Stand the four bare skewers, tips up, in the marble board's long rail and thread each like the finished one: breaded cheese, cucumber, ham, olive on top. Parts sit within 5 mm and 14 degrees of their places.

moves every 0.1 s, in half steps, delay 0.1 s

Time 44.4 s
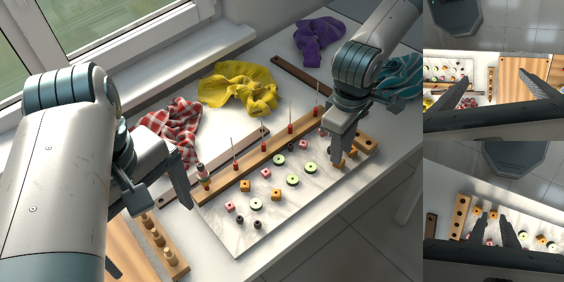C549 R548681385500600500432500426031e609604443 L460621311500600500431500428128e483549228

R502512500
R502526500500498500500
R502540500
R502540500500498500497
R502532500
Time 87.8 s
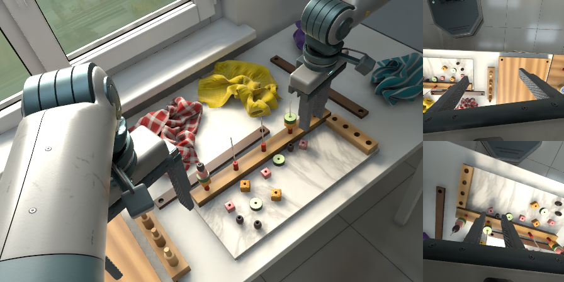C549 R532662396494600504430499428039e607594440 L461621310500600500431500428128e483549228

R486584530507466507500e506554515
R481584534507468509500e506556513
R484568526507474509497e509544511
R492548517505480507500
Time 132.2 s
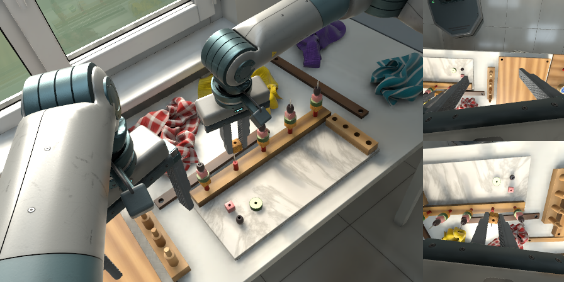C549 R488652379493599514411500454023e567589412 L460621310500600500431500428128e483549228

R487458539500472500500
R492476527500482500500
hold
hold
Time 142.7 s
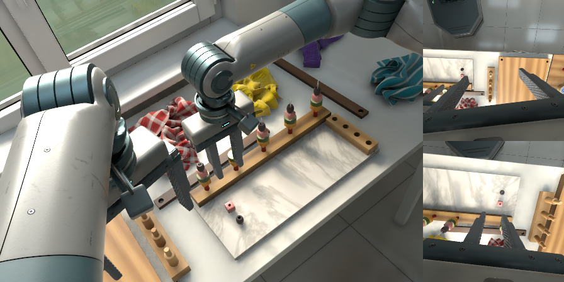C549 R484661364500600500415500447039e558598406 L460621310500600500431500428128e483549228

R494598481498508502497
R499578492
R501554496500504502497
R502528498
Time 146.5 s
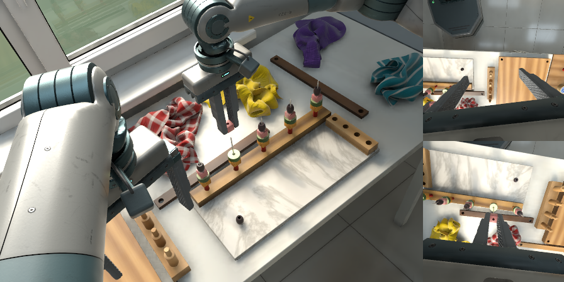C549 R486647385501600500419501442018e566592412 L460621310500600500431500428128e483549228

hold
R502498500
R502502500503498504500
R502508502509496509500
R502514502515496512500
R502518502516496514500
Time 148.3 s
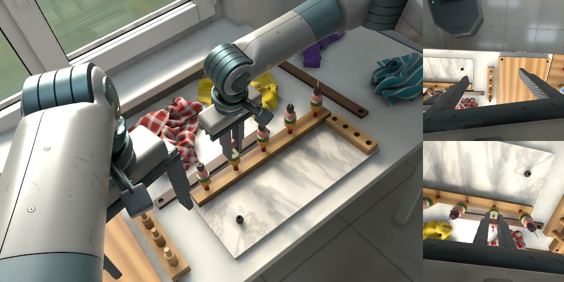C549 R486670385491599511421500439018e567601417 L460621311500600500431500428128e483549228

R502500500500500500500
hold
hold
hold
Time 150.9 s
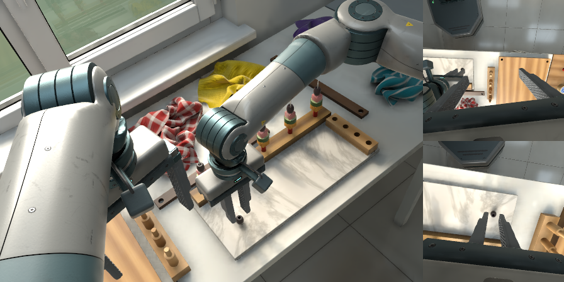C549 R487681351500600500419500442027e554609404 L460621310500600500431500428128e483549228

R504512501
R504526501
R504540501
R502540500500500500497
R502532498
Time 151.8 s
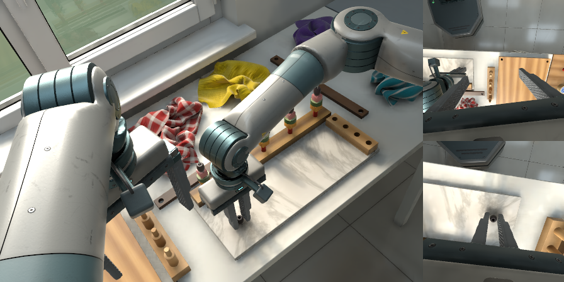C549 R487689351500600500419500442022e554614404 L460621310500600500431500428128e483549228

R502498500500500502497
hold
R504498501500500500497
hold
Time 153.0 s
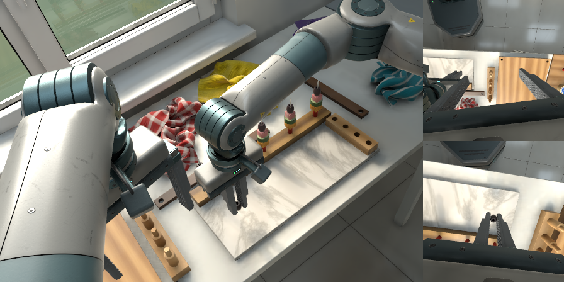C549 R487674356500600500419500442016e557605407 L460621310500600500431500428128e483549228

R500404589e533448525
R502408593
R502412591
R501420587
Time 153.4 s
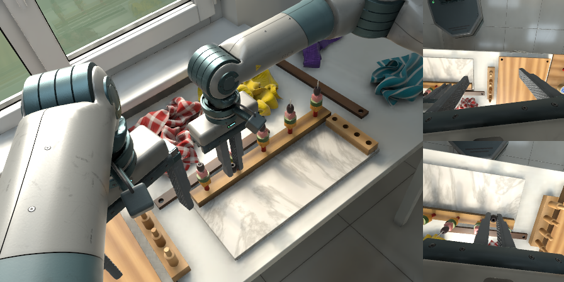C549 R487660369500600500419500442016e562598410 L460621311500600500431500428128e483549228

R502434573
R503450555
R501468534
hold
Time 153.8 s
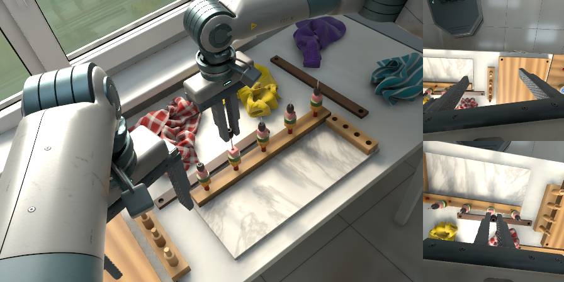C549 R487649382500600499419500442016e566593412 L460621311500600500431500428128e483549228

hold
hold
R504498501
hold
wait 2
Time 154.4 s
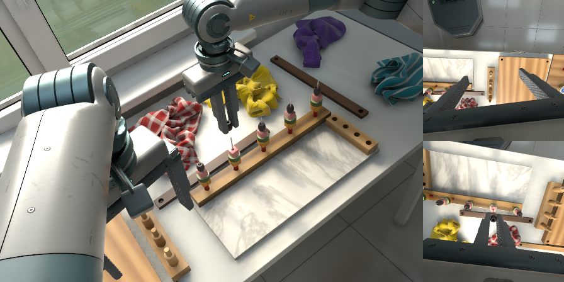C549 R487647384500600500419500442016e566592413 L460621310500600500431500428128e483549228

hold
R504498499
hold
hold
R504498501
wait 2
R502510500
R502522500
R504534501
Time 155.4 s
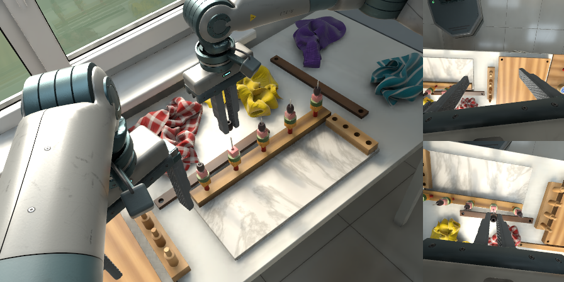C549 R487647384500600500419500442016e566592413 L460621310500600500431500428128e483549228

R504540501
R504546501
R502548500
R502550498
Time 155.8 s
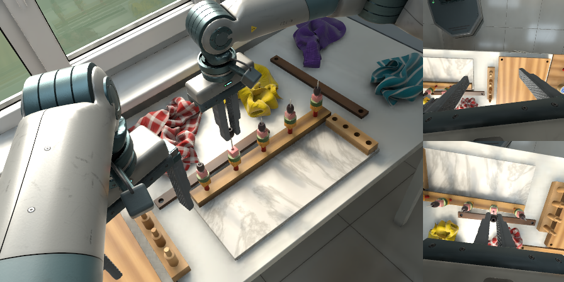C549 R487654384500600500419500442016e566596414 L460621310500600500431500428128e483549228

R502552500
R502544500
R504530501
R504516499
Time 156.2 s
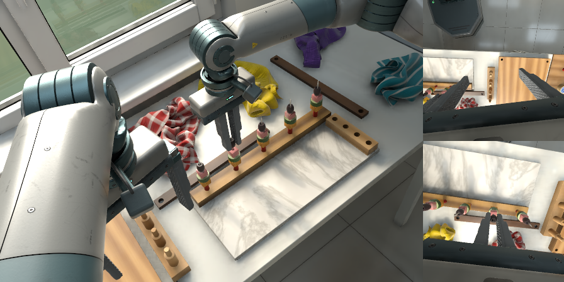C549 R486663384500600500419500442016e566601415 L460621310500600500431500428128e483549228

R504506499500500502514
hold
hold
R502498500
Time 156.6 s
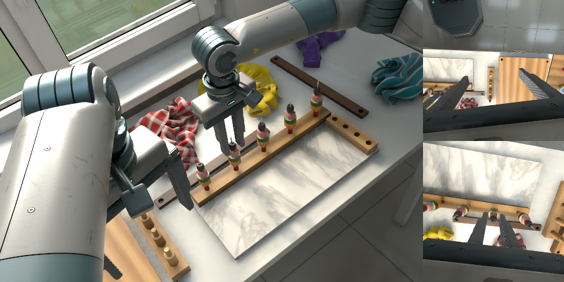C549 R487665384500600500419500442030e566602416 L460621310500600500431500428128e483549228

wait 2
R507488495
R511472489
R519446476
R529426464
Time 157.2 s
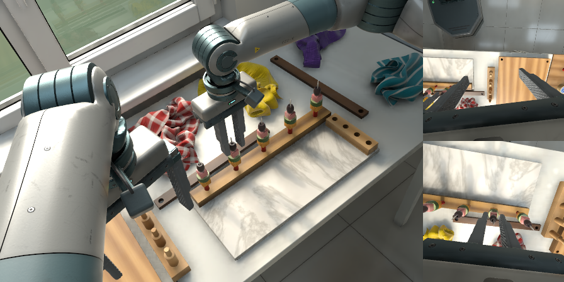C549 R487663384500600500419500442030e566601416 L460621311500600500431500428128e483549228

R541410447
R549402438500500500510
R551406434
R549414438500500498540e509440481
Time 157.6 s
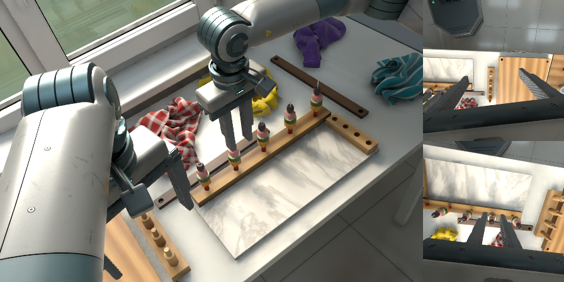C549 R492650376499600500419499442040e568593415 L460621310500600500431500428128e483549228

R539432451500500498540
R529452464500500498540
R517472480498500500540
R509488491498500500528
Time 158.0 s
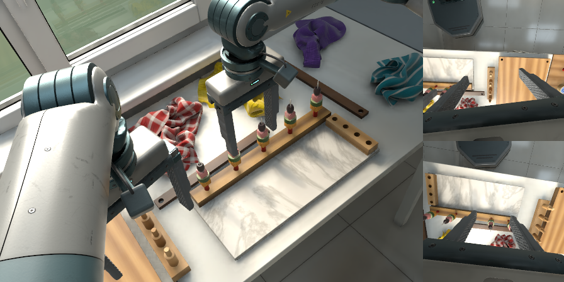C549 R499638367500600500419500442100e570584413 L460621310500600500431500428128e483549228

hold
hold
hold
hold
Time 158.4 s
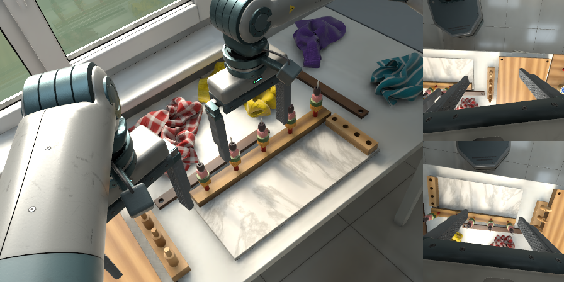C549 R500637366500600500419500442128e570583412 L460621311500600500431500428128e483549228

hold
hold
hold
hold
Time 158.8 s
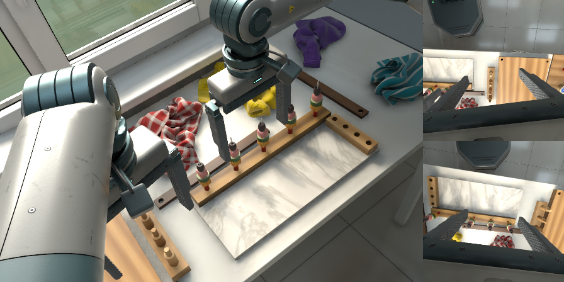C549 R500637366500600500419500442128e570583412 L460621310500600500431500428128e483549228

hold
hold
hold
hold
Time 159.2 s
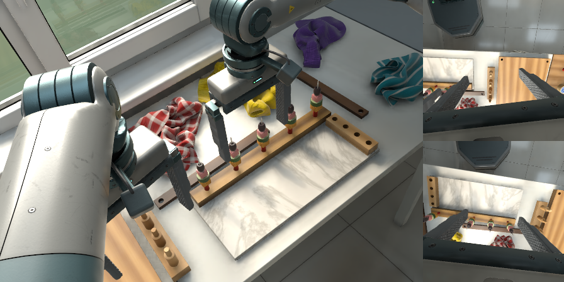C549 R500637366500600500419500442128e570583412 L460621310500600500431500428128e483549228

done
